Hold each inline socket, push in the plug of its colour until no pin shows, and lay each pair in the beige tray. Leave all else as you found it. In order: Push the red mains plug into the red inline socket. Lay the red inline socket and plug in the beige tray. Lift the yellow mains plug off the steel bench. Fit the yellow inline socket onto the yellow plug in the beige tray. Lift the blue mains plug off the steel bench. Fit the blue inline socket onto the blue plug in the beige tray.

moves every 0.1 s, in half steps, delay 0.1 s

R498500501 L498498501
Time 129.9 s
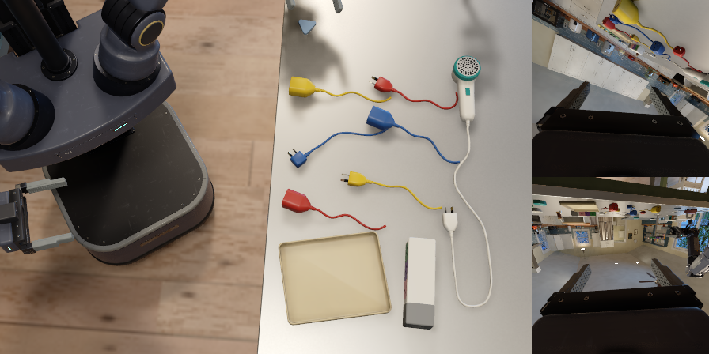C568 R394804359597507524475508597110e306739383 L517811477519507402589542520110e461748510

R501500502497500499500 L500500500
R507502503493500500500 L501500497504500502500
R517504504487500501500 L506504494508500505500
R528508506479500504500 L511506491511502507500
R540512508470500505500 L514510489515502509500
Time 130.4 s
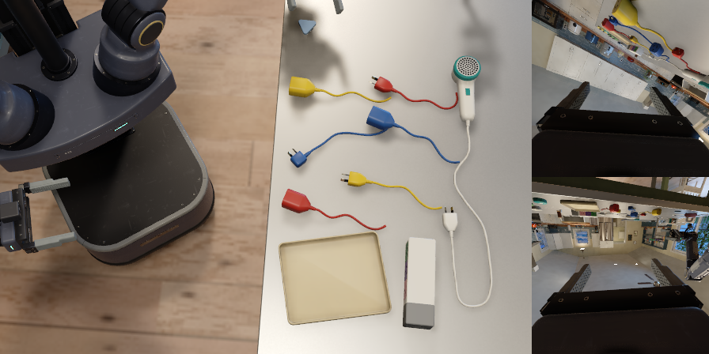C568 R396804359597509524475513596110e306739383 L517812476519510402588543521110e460747509

R547514511463500505500 L517512485519502512500
R549516510460500504500 L518512484522502512500
R550516509461498506489 L517512482522502512486
R551516510459498507500 L518512484522502512500
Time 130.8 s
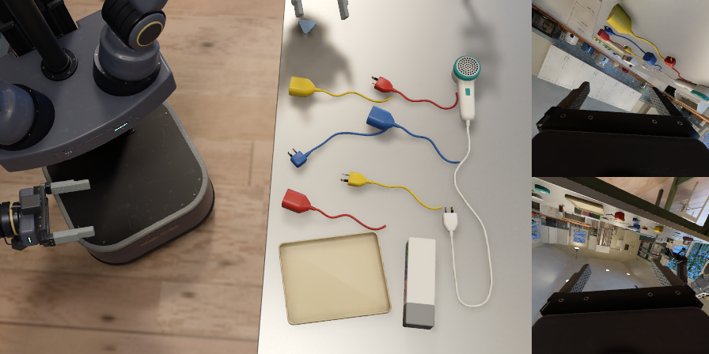C568 R405807361596517521474534590110e309738382 L521814473516523404585546525110e461746506

R550514511459498507469 L517512485519500512462
R550514511459496507500 L518512487519500512500
R549514510462494507476 L518512487522500512470
R549514510462494507500 L518512484522500512500
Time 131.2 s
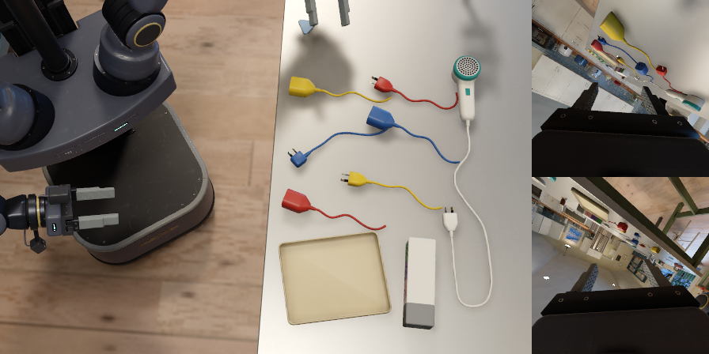C568 R416811363595528517470557576079e313738380 L525817470512538408581549532072e461745503

R549514510462494507500 L517510485521500511500
R549514510463492509500 L517510485521500511500
R549516510461492510500 L518510487522500512500
R547514511463492509500 L518512487522498512500
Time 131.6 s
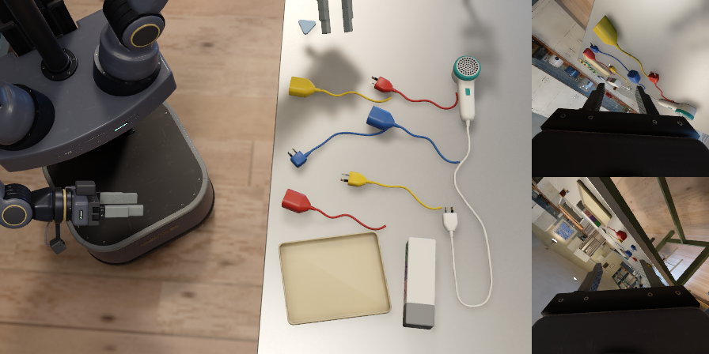C568 R427814365592537513462573556066e319739377 L529820466508553416577551539056e462744500

R547514511463490509500 L518512487521498511500
R549514510463488509500 L518510487522498510500
R550514511461488510500 L516510488522498510500
R548514512464488511500 L516510488522498510500
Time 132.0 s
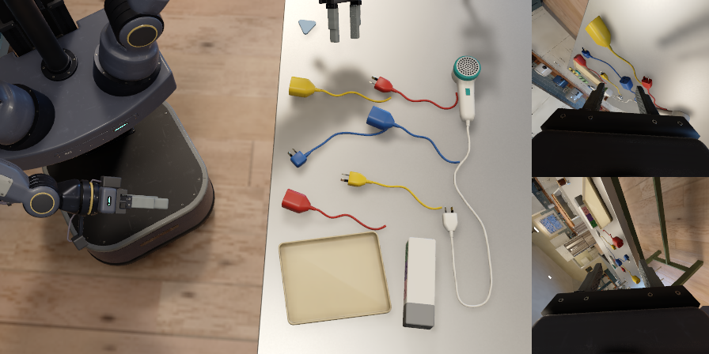C568 R438817366588547508453582532066e327740375 L533823463504566425572550548056e464744497

R547512511464486511500 L516510488521498511500
R549514510465484512500 L518510487522498510500
R549514510465486512500 L518510487522496510500
R550514511465484512500 L518510487522496510500
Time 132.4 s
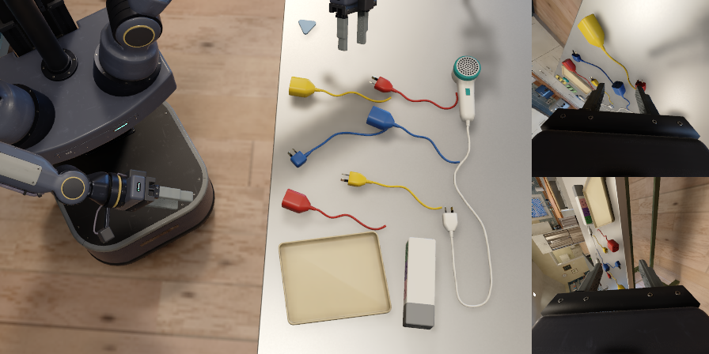C568 R448821368583555504445583506066e338741376 L537825461500577436568547556056e467745493

R549514510465484512500 L516508488522496510500
R547512511466482514500 L516508488522498510500
R546512509466482514500 L516508488522498510500
R547514511468482513500 L519510488521496508500
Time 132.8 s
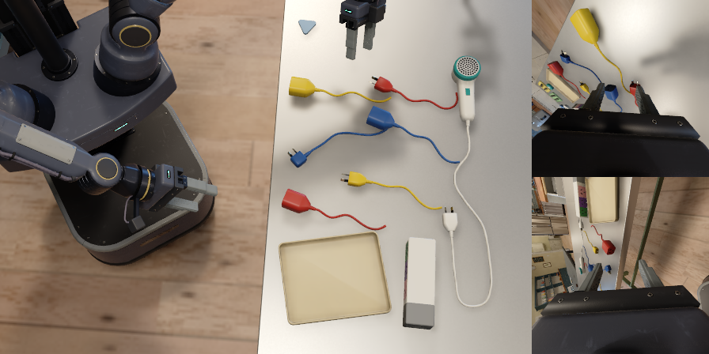C568 R459824370577563499438576479066e354738386 L541828458496586449563542565056e471748489

R547516511469482515500 L516510488521496508500
R547514511469480515500 L516508488523496507500
R549512510469478515500 L516508488523496507500
R548514508472478515500 L516508488523496507500
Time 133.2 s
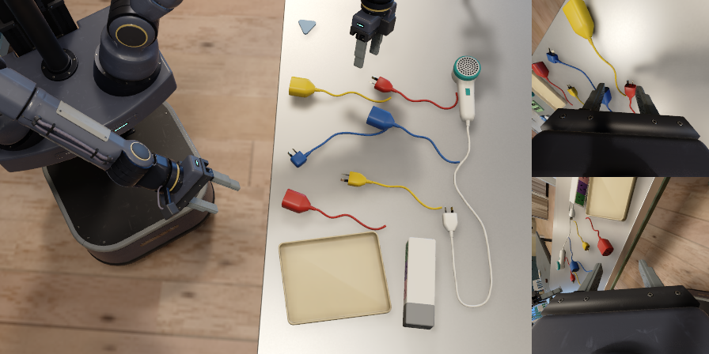C568 R470827372570571495435561454066e369740400 L545830455492593464559534573056e476751484

R547514511472478515500 L516508488523496507500
R547514511472478515500 L519508488523496507500
R547512511471478518500 L519506488523496507500
R549512510473476517500 L517506489525496506500
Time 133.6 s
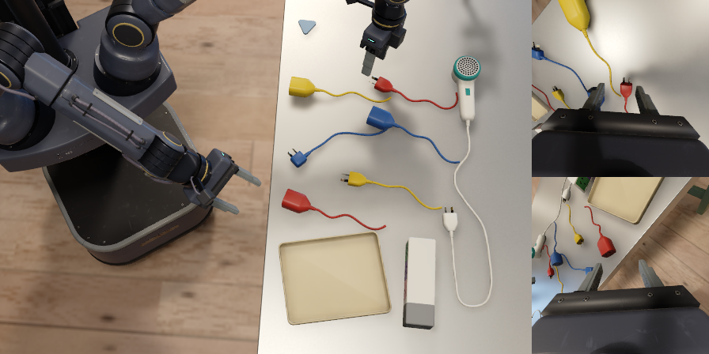C568 R480830374563577490438542434066e382746410 L549832452488597479556524579056e481756477

R547512511473476517500 L517508489524496504500
R546514509476476518500 L516508488522496505500
R548514512477474519500 L517506489522496505500
R543512508477476517500 L517506489522496505500
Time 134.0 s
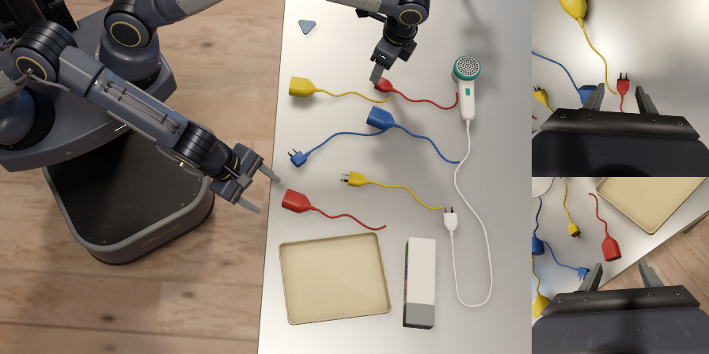C568 R490833376554583486447520418066e393756417 L553834450484599495552513584056e486764468

R539510509479478516500 L514504491521496503500
R529506505486484511500 L509504492515498502500
R519504504491488508500 L504500495510498501500
R507502503495494503500 L499500498506500501500
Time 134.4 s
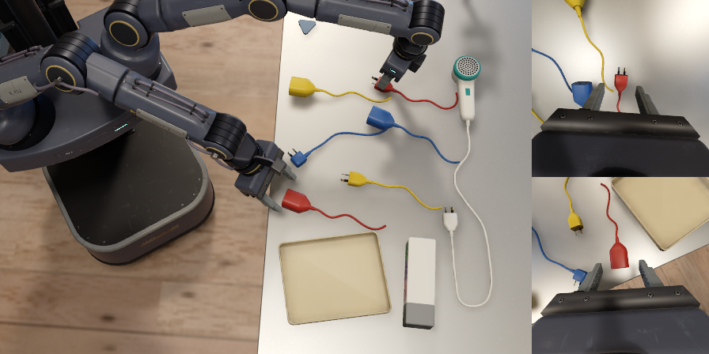C568 R499836377547586482459503409066e401767417 L557835448481598508550502587056e491774460

hold
R498498501
hold
hold
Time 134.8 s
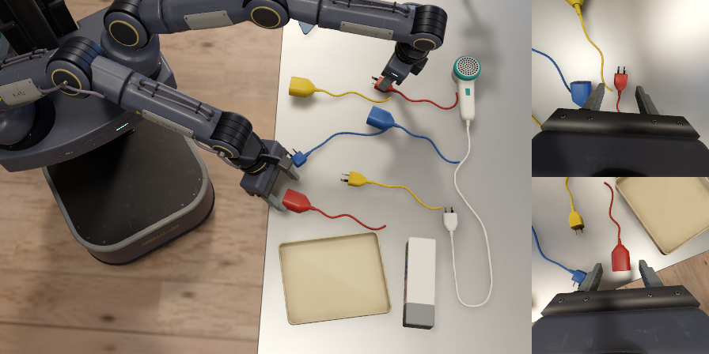C568 R501836377546587481462500408066e402769417 L557836447481598511550500587056e492777459

hold
hold
R494496501 L494496501
hold
R497496502
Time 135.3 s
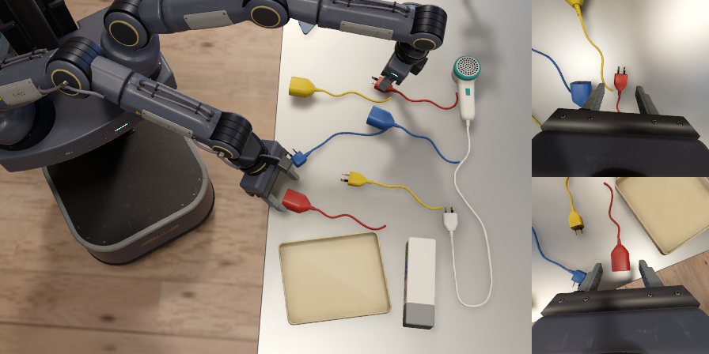C568 R500836377546587481462500408066e402769417 L557835447481598511550500587056e492776459

hold
hold
R497504499 L497504502
R500510500 L495510503
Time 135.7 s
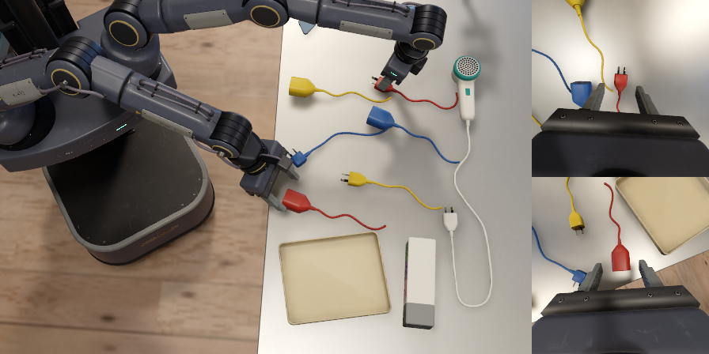C568 R500836377546587481462500408066e402769417 L557835447481598511550500587056e492776459

R503524498 L493524504
R507534496 L493534504
R508540495 L493542504500498500500
R508540497 L493542504
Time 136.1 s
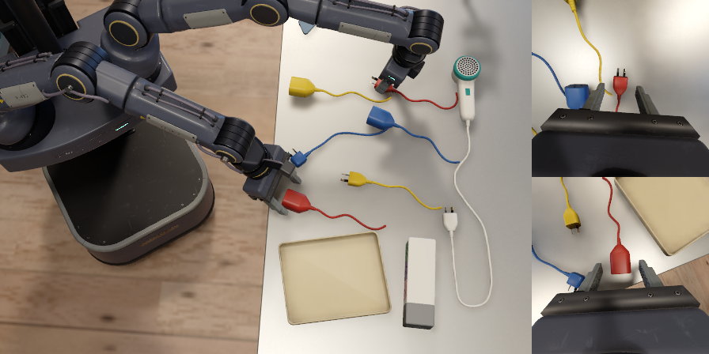C568 R502842377546587481462500408066e403772416 L557841448481598511550500587056e491776460

R505530497 L494532501
R502516499 L494518501e503504508
hold
R497500502
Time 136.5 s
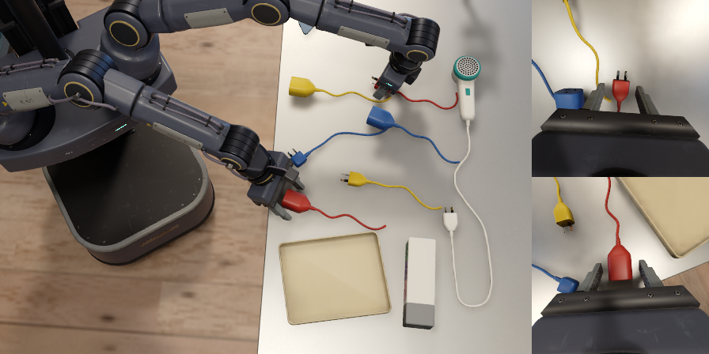C568 R503848376546587481462500408066e405777415 L556848448481598511549500587056e492776460

hold
R498498501500500500460 L498498501499500498460
R497498499500500500460 L498498501499500498460
R497498499500500500460 L497498502500500500460
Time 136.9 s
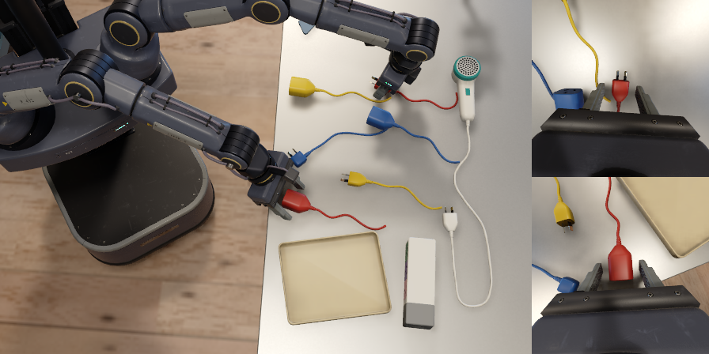C568 R503848376546587481462500408066e405777415 L556848449481598510549500587056e492776461

hold
R497498502500500500460 L496498500500500500460
R496498500500500500460 L497496499500500500470
R496498500500500500490
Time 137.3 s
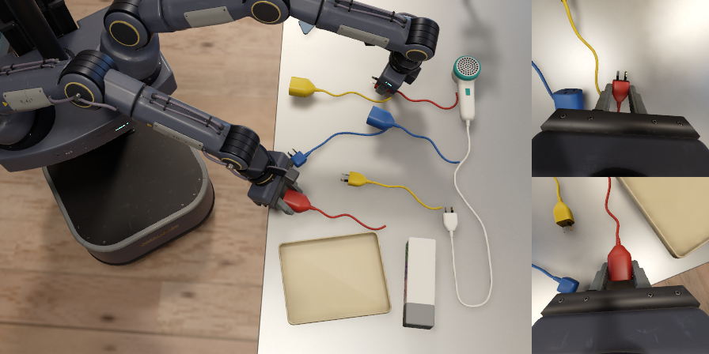C568 R503848376546587481462500408040e405777415 L556848449481598510549500587029e492776461

R497498499500500500490
R498498501500500500490 L497498502
hold
hold
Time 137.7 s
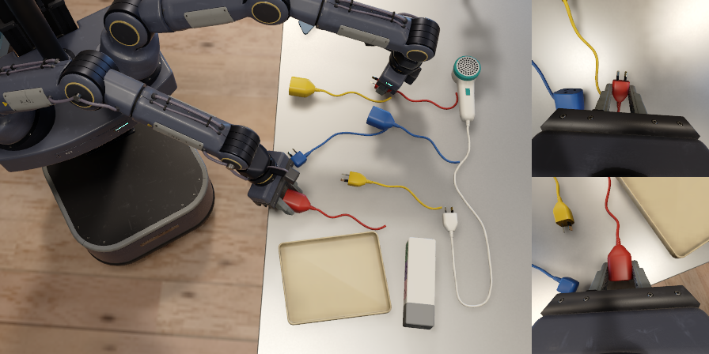C568 R503848376546587481462500408039e405777415 L556848449481598510549500587029e492776461

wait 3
R496490500 L496488500
R496478500 L496478500
R496460500499502498500e499492506 L494460499
R497450499501502497500e496490505 L493450497499502498500
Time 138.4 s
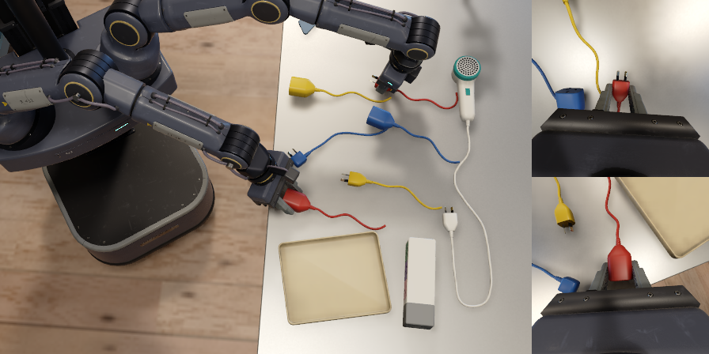C568 R503846376546587481462500408039e405776415 L556846449481598510549500587029e492775461

R500446500506504494500 L489444490496510500500
R500450496508508490500 L484448482490516504500
R500466496514512484500 L475460471487524506500
R501478494517514482500 L469474465484528505500
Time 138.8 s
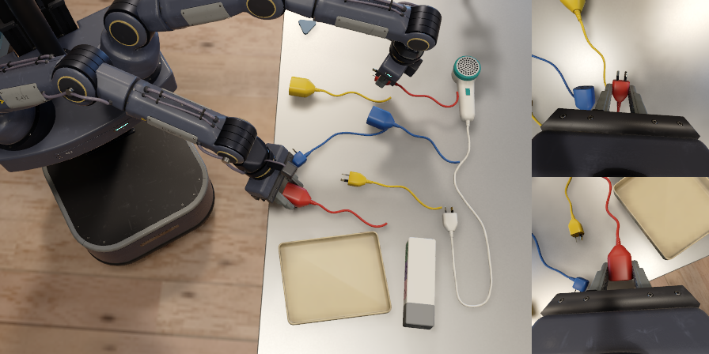C568 R504836376548586482459505409039e403772415 L555836446481598508555504584029e490771461

R500484493521516480500 L463478460481532507500
R501486490521516480500 L463480460481534507500
R501488490521516480500 L465482459480534506500
R502488492522516479500 L465482459479534504500
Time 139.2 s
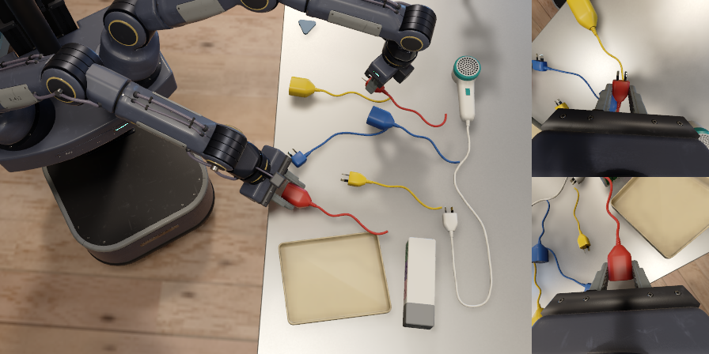C568 R504833374558581488451522416039e400767412 L548831439477597501571516569029e487766462

R500488493522516479500 L465482459479534504500
R499486491523516481500 L464480461481534503500
R499486491524514482500 L465482459479534501500
R500486493524514482500 L465482459478532502500
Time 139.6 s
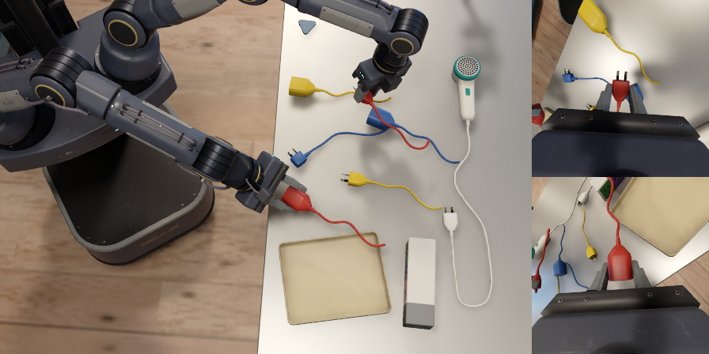C568 R505831372568573492446542427039e397764408 L541828430474596493585526546029e484761463

R500488493524512482500 L466482460478532502500
R502486492526512481500 L464480461477532500500
R499488491527512483500 L466480460478532499500
R500486493527510483500 L465480459477532498500
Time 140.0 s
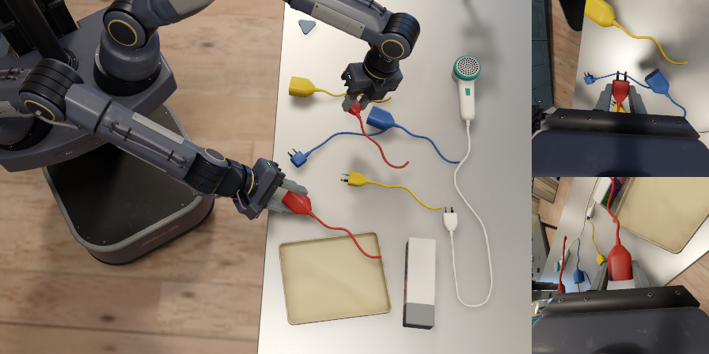C568 R506829370576565498447561441039e393762400 L534825422470594485592533520029e482758465

R500488493527510483500 L465482459477532498500
R500486493527510483500 L464482461477532498500
R499486491528508485500 L466480460476532496500e497496511
R499486491528508485500 L465480459476532496500
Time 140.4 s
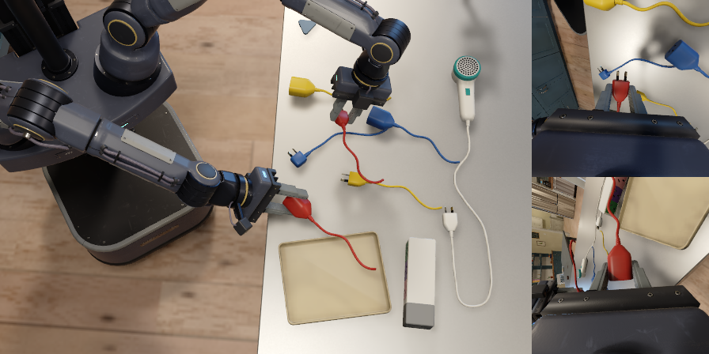C568 R506826369583555504451577459039e389762390 L528821413467592478594532493029e480755466

R500486493529506486500 L466480460475530494500
R500486493529506486500 L466482460475530494500
R499486491531506485500e486522459 L464480461475530494500
R499486491531506485500 L466480460477530493500
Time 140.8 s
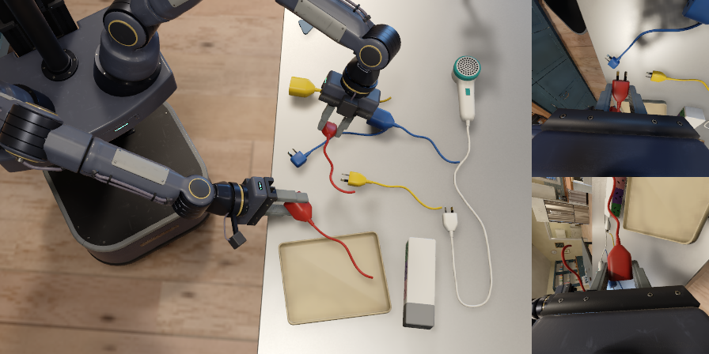C568 R507824367589545510458588479039e386765381 L521818405464588470591525467029e478754468

R499486494531504485500 L465480459476530492500
R497486492529502486500 L465480459473530491500
R497486492530502488500 L464480461474528493500
R499484491532502487500 L466480460475528490500
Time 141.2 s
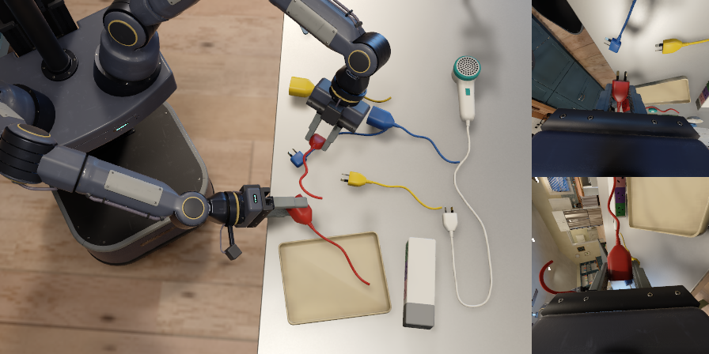C568 R507821365593533515466594500039e382770373 L514814396461584463582513445029e477752469

R499484491530502488500 L466480460475528490500
R497486492530500488500 L465480459474528488500
R497486492531500490500 L466480460474526488500
R497486492533498489500 L466480460473526486500
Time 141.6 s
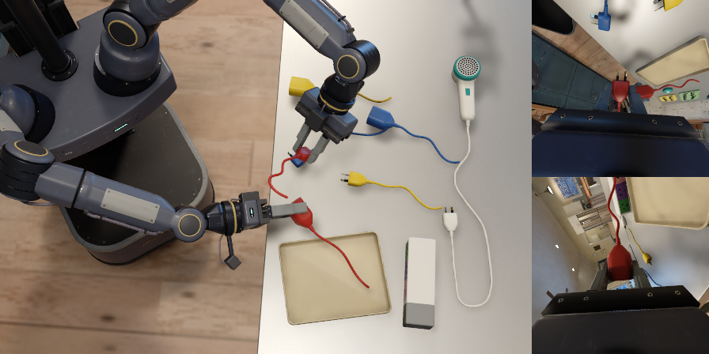C568 R508819363596522520474594521039e380776367 L507810388459580456569496428029e477751469

R497486492533498489500 L466480460473526486500
R497486492531496490500 L463480460473528486500
R497486492531496490500 L466480460473526486500
R497486492531494490500 L466480460473524486500e507508500
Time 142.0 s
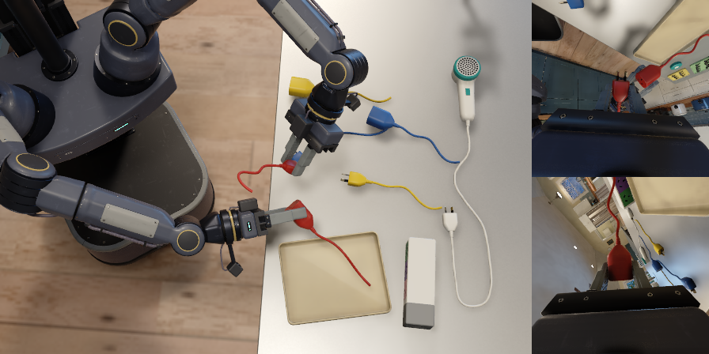C568 R508816361596509525481588542039e380781364 L500807379457574449553475419029e476751469

R497486492532494491500 L466480460473524484500e508510502
R497484492532494491500 L466480460472524482500
R497486492532492491500 L466480460473522484500
R496486490530492491500 L467482462473522484500
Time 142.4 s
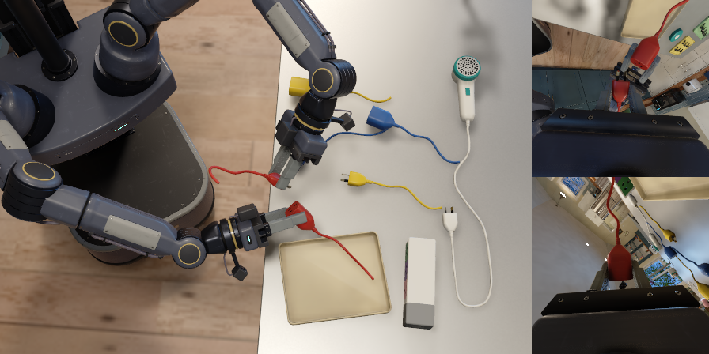C568 R508814359595497530484578561039e381787362 L494803371455569443535455418029e477752470

R496488493526494493500 L477488463477520486500
R497488495520496494500 L490496469481514488500
R498492497513496494500 L504506476489508493500
R497496499 L513512483492504495500
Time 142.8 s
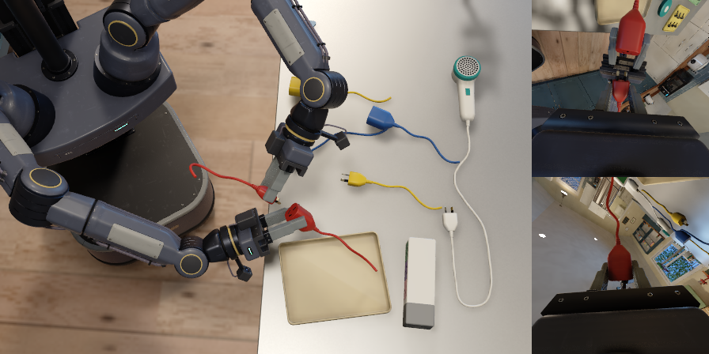C568 R508812357594486532484566574039e382793362 L490801363453563438519439423029e479754468

R497498502502500499500 L514512489
R496496500 L510506494
L504502500
hold
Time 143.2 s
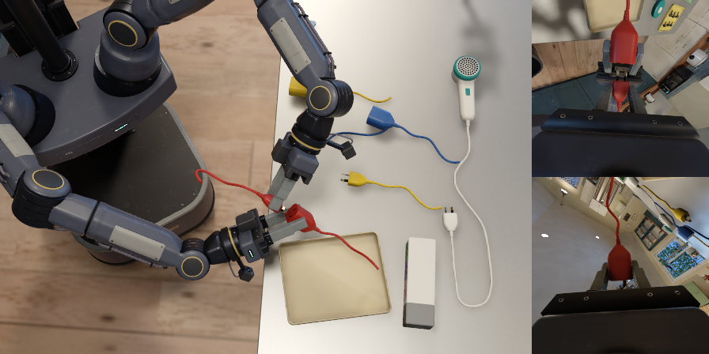C568 R508811357593484533484564575039e383794362 L492803360453562437516436425029e481757466

hold
hold
L497498499500502500500
L497500499
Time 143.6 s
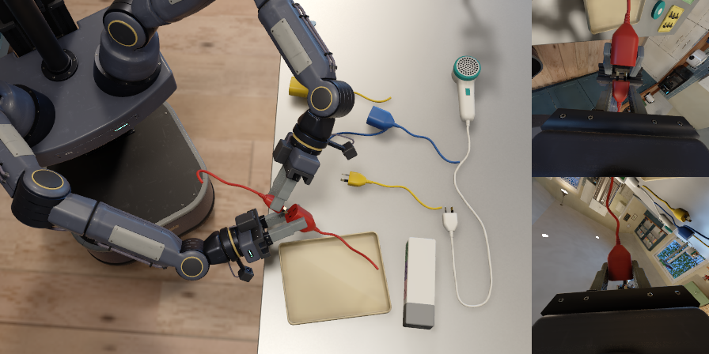C568 R508811357593484533484564575039e383794362 L493804360453562437516436425029e482758465

L499502498500502500500
L502504499
L503504498
L503504498
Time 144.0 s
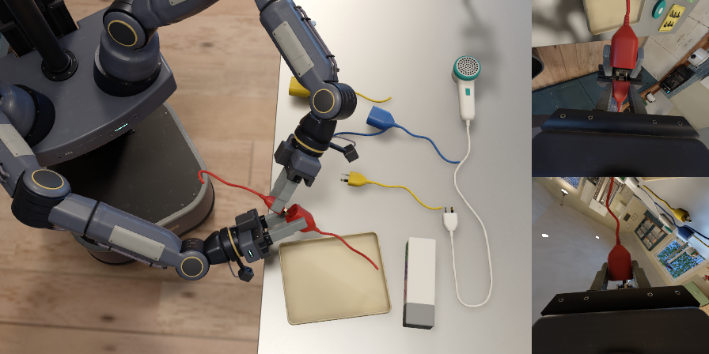C568 R508811357593484533484564575039e383794362 L493805360452562438515436425029e482759464

L505504497
L507506496
L510508496
L510510496
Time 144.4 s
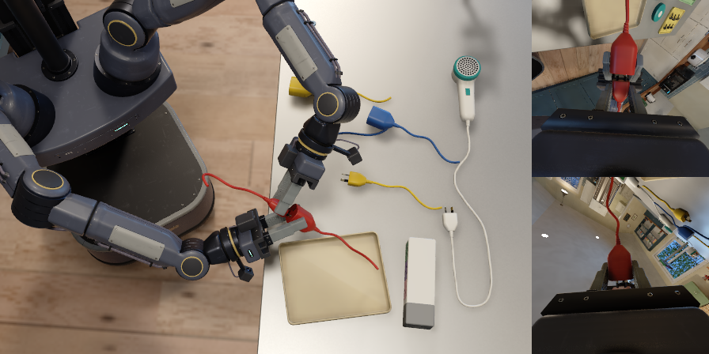C568 R508811357593484533484564575039e383794362 L495806359452562438515436425029e483760463

L511510498
R495492503502498499500 L511508498
hold
L503504501
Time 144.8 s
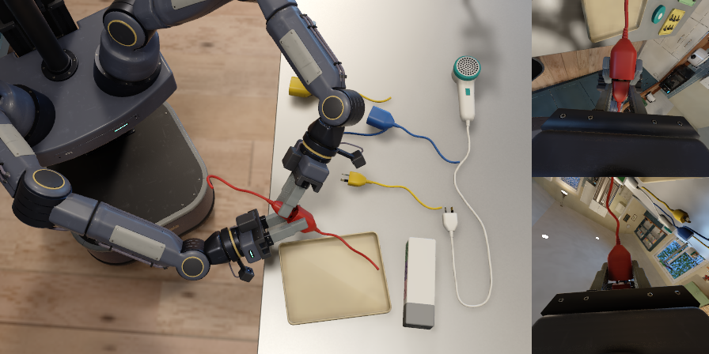C568 R508812357593485533484563576039e383794362 L497808358452561438515436425029e484762462

L503504501501498497500
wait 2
L507506500
L512510500
L516514499502496496500
L521516499
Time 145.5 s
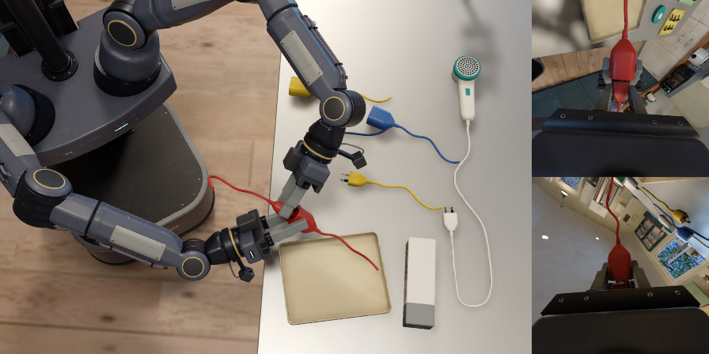C568 R508812357593485532484563576039e383794362 L497808358451561438515436425029e485763461

L522518498502494496500
L525520498501492494500
hold
hold
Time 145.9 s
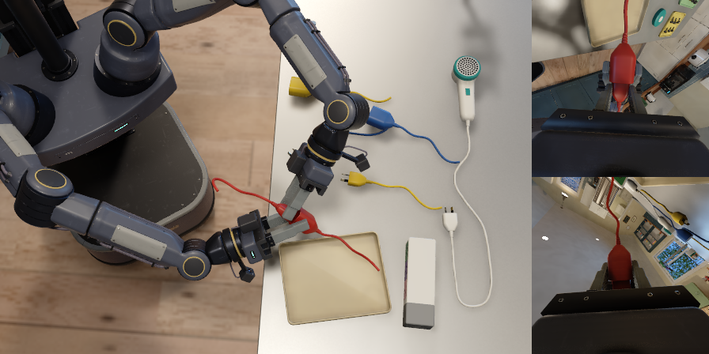C568 R509813357594486532484563576039e383795362 L499810357451561438515436425029e486764460

hold
hold
L508502502
L499492503501496494500
L490484504501498497500
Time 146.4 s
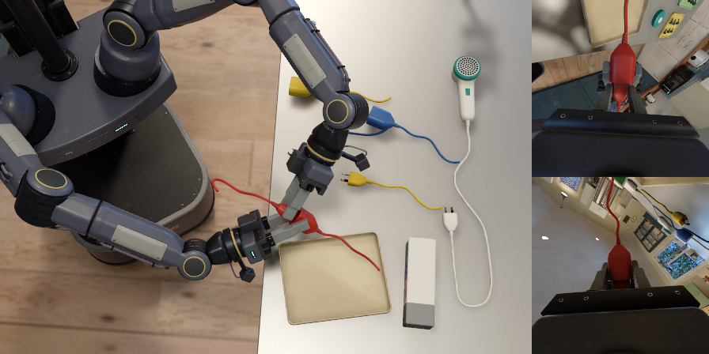C568 R509813357593486532484563576039e384795362 L499809358452562438515436425029e485764460

R489490502 L485480502499500498500
L485484502
L489488502
hold
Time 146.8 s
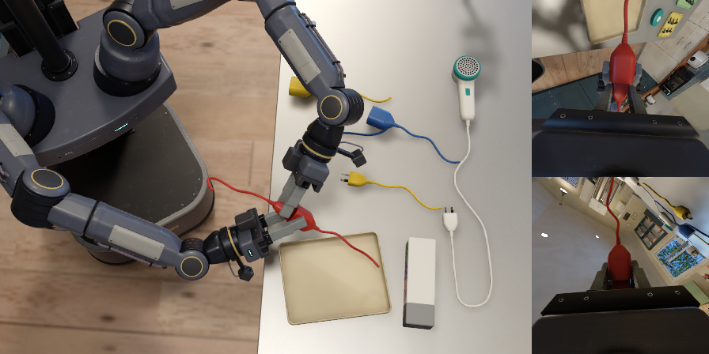C568 R507810357593484533484564575039e382794362 L497807358454563437515436425029e484761462

hold
R497498502500500500500
hold
hold
hold
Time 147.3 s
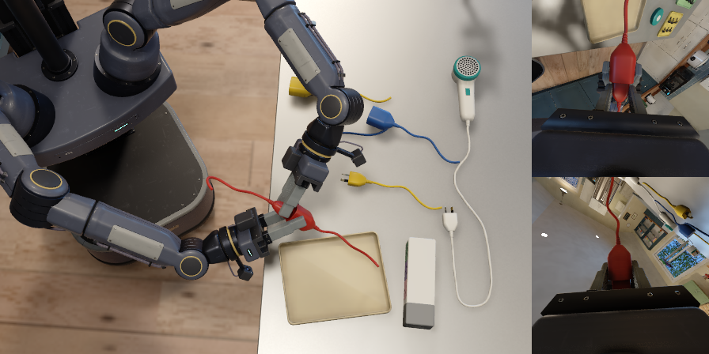C568 R507810357593484533484564575039e382793361 L497807358453563438515436425029e484761462

hold
R497498502
hold
hold
hold
R498498501500500500516
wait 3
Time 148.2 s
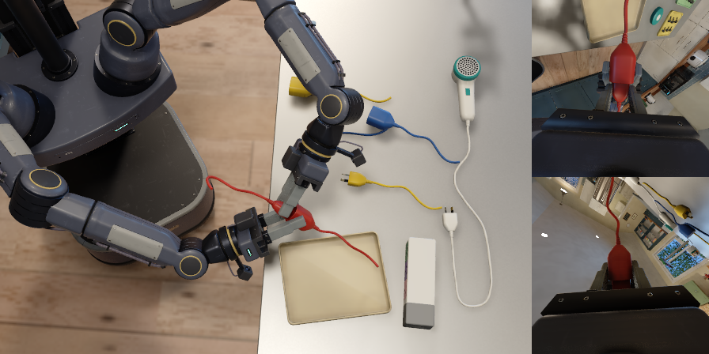C568 R507810357593484533484564575039e382793361 L497807358453562437515436425029e484761462

R497498502
hold
R496498500
R491504496
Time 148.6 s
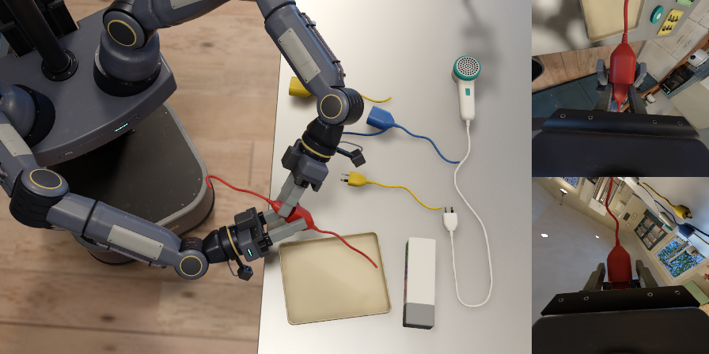C568 R507810358593484533484564575055e382793361 L497806358453562438515436425029e484761462

R481510493
R463512486
R442508480
R430508475 L497500499500502496500
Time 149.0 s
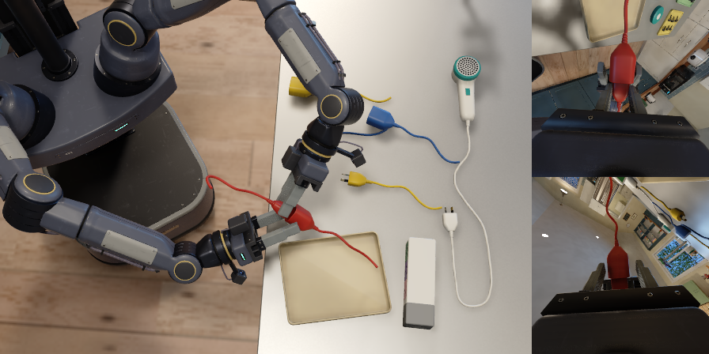C568 R502812355593484533484564576055e379793359 L497806358453562438515436425029e484761462

R430508475 L498502497500504493500
R445506480 L500506493500506486500
R462502484 L503510489501510478500
R478500490 L505514485502516470500
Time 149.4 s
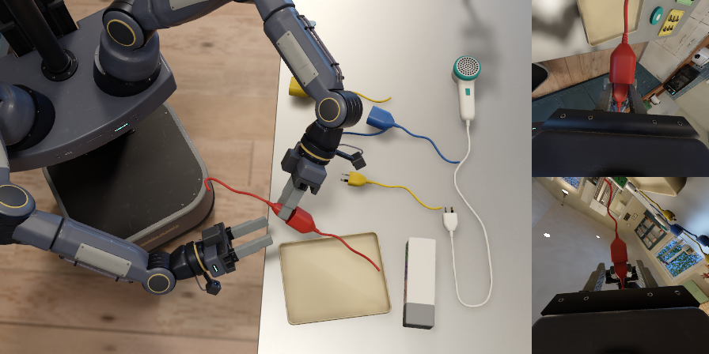C568 R490814351593484533484564576055e368789352 L497808357455566439508435424029e484761460

R486498492 L505518482502518466500
R490496495 L504520481503520463500
R492496495 L505518482504520465500
R492496495 L505518482504522465500
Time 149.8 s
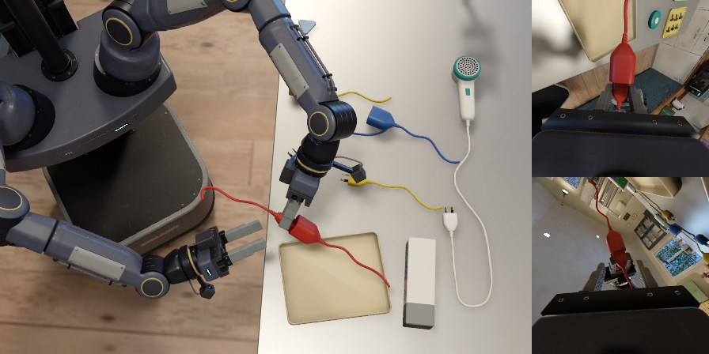C568 R487814349593484533484564576055e366789351 L499812353464576446482437424029e482761455

R491498494 L508518483505522466500
R491496494 L508518483506522468500
R491496494 L505518482506522468500
R491496494 L505518482509524469500
